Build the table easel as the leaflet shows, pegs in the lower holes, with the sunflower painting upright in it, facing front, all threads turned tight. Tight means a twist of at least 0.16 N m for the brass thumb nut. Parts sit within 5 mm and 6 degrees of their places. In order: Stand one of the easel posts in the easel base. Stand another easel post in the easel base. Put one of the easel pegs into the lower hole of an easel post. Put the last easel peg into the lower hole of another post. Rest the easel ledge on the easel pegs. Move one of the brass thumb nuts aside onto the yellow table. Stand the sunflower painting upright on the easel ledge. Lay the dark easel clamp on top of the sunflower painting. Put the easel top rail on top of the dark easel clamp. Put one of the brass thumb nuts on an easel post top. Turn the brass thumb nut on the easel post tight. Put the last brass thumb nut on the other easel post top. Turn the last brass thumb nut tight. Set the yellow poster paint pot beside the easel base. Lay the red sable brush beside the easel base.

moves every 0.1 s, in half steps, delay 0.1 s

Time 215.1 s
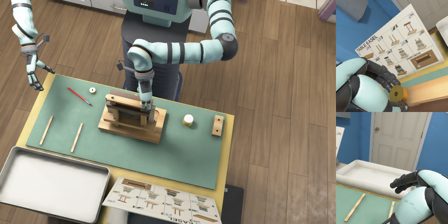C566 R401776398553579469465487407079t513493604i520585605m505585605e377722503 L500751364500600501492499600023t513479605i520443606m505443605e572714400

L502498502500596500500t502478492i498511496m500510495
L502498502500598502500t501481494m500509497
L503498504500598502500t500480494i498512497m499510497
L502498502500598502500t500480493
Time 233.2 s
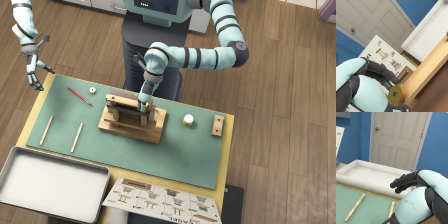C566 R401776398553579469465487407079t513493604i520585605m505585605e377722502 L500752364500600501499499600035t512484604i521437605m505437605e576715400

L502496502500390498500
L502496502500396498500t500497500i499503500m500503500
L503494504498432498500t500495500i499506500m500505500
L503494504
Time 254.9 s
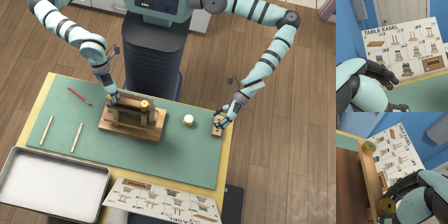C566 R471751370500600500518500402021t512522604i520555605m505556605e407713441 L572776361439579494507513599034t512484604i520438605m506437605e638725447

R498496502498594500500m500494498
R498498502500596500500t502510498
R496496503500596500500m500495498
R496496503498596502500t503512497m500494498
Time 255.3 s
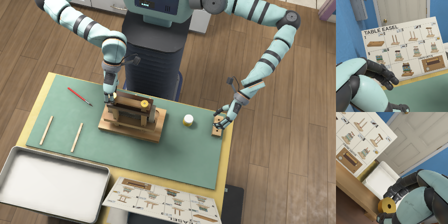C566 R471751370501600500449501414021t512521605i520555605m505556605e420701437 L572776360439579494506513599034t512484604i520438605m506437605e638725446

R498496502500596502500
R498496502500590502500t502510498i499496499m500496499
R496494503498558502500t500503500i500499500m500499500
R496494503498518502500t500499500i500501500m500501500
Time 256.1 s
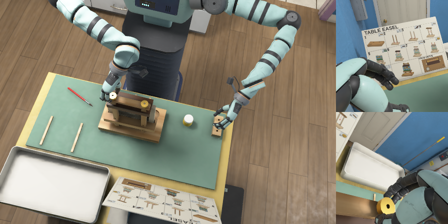C566 R470751370500600500448500414026t513519605i520557605m506558605e422699436 L572776361439579494507513599034t512484604i520438605m506437605e638725447

R498498502500390498500t500496500i500506500
R500496502500390498500t500498500m500503500
R500498502500388500500i500502500
R498498502498388498500m500501500
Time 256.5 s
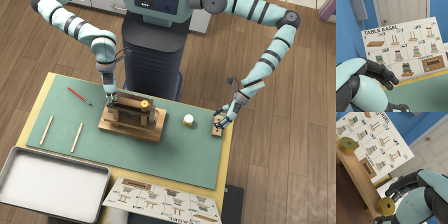C566 R471751371499600501529501404034t513515605i520563605m506562605e408713441 L572776361439579494506513599034t512484604i520438605m506437605e638725447

R496496503500390498500
R496496501500390498500
R498498502500390498500
R498498502500390498500
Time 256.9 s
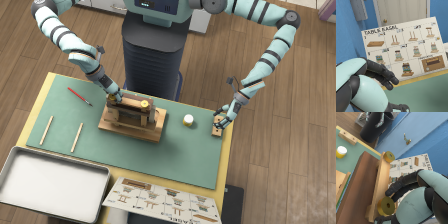C566 R470750371499600500590501457034t513516605i520563605m506563605e410724437 L572776361439579494506513599034t512484604i520438605m506437605e638725447

R501498504502390500500
R501498504500398500500t500504500i500497500m500497500
R501496504500430500500t500507500i500495500m500495500
R501496504500474500500i500495500e542506484
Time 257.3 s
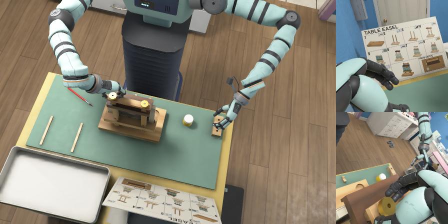C566 R471750370501600500597499526029t513518605i520561605m506561605e426724429 L572776360439579494506513599034t512484604i520438605m506437605e638725447

R497498505500530502500t500506500i500495500m500495500
R495500505500576502500t500503499i499499500m500499500
R495498505500594500500t501511497i499496499m500496499
R497498505500596498500t502520493i499492497m499492496
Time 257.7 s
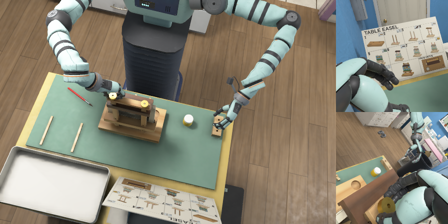C566 R470751371499600500598501483023t512523605i520558605m506559606e415728434 L572776361439579494507513599034t512484604i520438605m506437605e638725447

R500496502500598498500t503521493i499490497m499489496e447496533
R500496502500598498500t503520493i499489497m499487495
R500496502498598498500t503520493i498489497
R498496502498598498500
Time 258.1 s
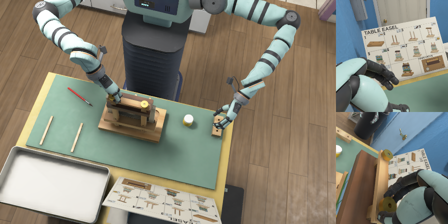C566 R471751370499600500561500421020t512524604i521556605m505557605e406724440 L572776360439579494507513599034t512484604i520438605m506437605e638725447

R498496502500596498500t502520493i498491497m500489496
R496496503500596500500t502519494
R496496503500596500500t502518495i499491498m500490497
R496496503498598500500t502517495i499492498m500491497
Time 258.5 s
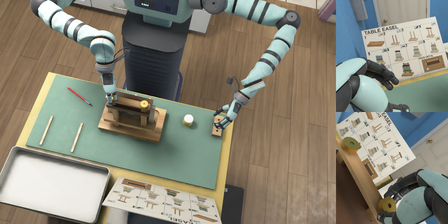C566 R471751371500600500493500400020t513524604i520556605m505557605e411712438 L572776361439579494506513599034t512484604i520438605m506437605e638725447

R496496503498598500500t502516495
R498496502500596500500t501515495i498493498m500492497
R496496503500596500500t501513496i499494498
R496496503498590500500m500493497
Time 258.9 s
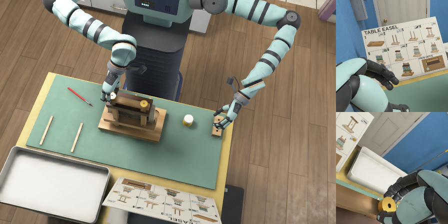C566 R470751370501600500428501431020t513523604i520556605m505557605e428699433 L572776360439579494507513599034t512484604i520438605m506437605e638725446

R496496503498556500500i499494499
R496496503500520500500t501514496
Rt501515495m500492497
hold
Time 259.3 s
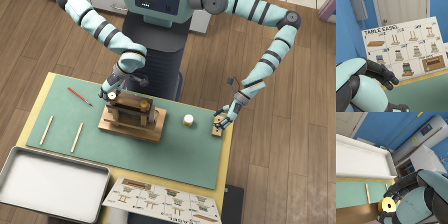C566 R470751370500600500412500452020t513523604i520556605m505557605e435696432 L572776360439579494507513599034t512484604i520438605m506437605e638725446

Rt501514496i499494498m500493498
hold
Rt500509498i499496499m500495499
R499496504500504500500t500502499i500499500m500499499
R499496504500492500500t500499500i500501500m500501500
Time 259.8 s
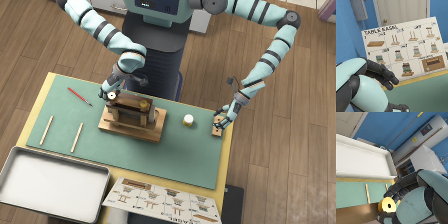C566 R470751370500600500412500452021t513523604i520556605m506557605e436696432 L572776360439579494506513599034t512484604i520438605m506437605e638725447

R498496502500448500500t500499500i500502500m500501500
R496498503500408500500t500499500i500502500m500502500
R495498505500392500500t500498500i500503500m500503500
R496496503498390498500t500495500i500505500m500505500
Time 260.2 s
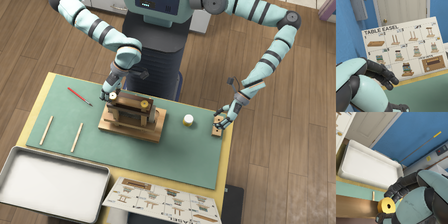C566 R471751370500600501452500412026t513520604i520559605m506560605e420704435 L572776361439579494507513599034t512484604i520438605m506437605e638725446

R498496502500390498500m500503500
R500498502500390500500
R500498502498390498500
R498498502500390498500
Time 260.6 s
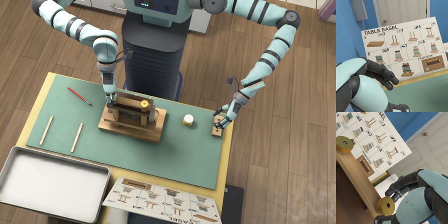C566 R471751371499600500533501406034t513516605i520563605m506563605e407718440 L572776360439579494507513599034t512484604i520438605m506437605e638725447

R496496503500390498500
R496496503500390498500
R498498502500390498500
R500498502500390498500
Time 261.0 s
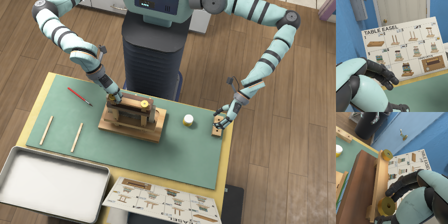C566 R470751371499600500587501451034t513516605i520563605m506563605e411727437 L572776361439579494506513599034t512484604i520438605m506437605e638725447

R501498504500390500500
R501498504500402500500t500505500i500496500m500496500
R501496504500438500500t500506500i500495500m500495500
R499496504500486502500m500495500e527502491
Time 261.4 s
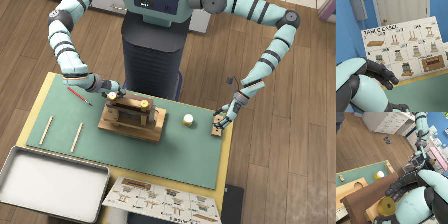C566 R471751370501600499597499524031t513518605i520561605m506561605e427725428 L572776360439579494506513599034t512484604i520438605m506437605e638725447

R497496505500540502500t500505500i500495500m500495500
R497498505500580500500t500502500i500499500m500499500
R495498505500596500500t501512497i499495499m499495498
R496496503500598498500t502521493i498492497m499491496
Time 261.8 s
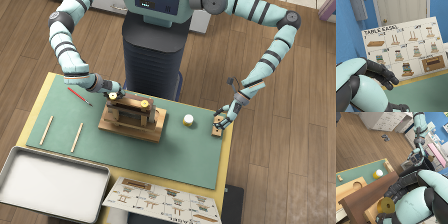C566 R470751371499600500599501488024t513521605i520557605m506558606e415729434 L572776360439579494507513599034t512484604i520438605m506437605e638725447

R500496502500598498500t502522492i498490497m499488495e451496530
R500498502500598498500i499489497m500485495
R498496502500598498500i499490497
R496496503500596498500t502518494i499491498m500486495
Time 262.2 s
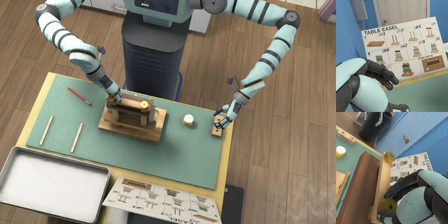C566 R471751370499600500566501425019t513525604i520555605m505558605e407725440 L572776360439579494507513599034t512484604i520438605m506437605e638725447

R496496503498596498500t501517494i499493498m499488495
R496496503498596500500t501516495i499494498m499489496
R496498503500598500500t501514496i499495499m500491497
R498498502500598500500t501513496
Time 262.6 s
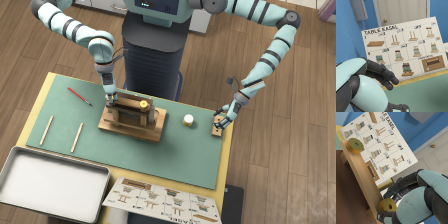C566 R471751370500600500498500400019t513524604i520555605m505558605e412713438 L572776361439579494507513599034t512484604i520438605m506437605e638725446

R498496502500596500500t500512496i499496499
R496496503500596500500t500511497
R496498503500598500500i499496499
R496496503498586500500t500508498i499498499m499494498
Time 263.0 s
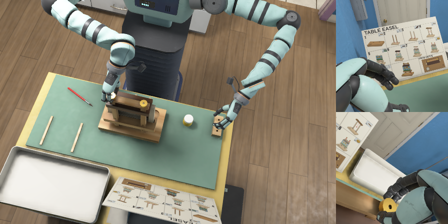C566 R470751370500600500425501434020t513523604i520555605m506557605e429700433 L572776360439579494507513599034t512484604i520438605m506437605e638725446

R497496505498552500500t500502500i500499500m500499500
R497496505498506500500t501500500i500501500m500501500
R497496505500450500500t500499500i500502500m500502500
R497498505502408500500t500499500i500502500m500502500
